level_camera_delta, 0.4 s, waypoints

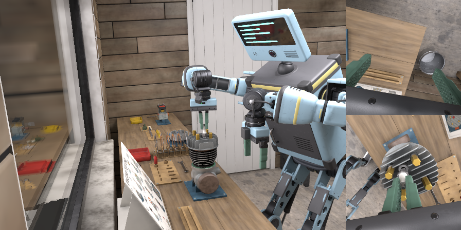R 115 366 1326, 0 100 -2, -100 0 7, 10. L 260 408 1027, -1 100 1, 19 1 -98, 110. Base. Camera 672, -1 23 97, 100 6 0

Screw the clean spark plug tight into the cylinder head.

R501502496502500499490 L500500499499500501500 B500500500
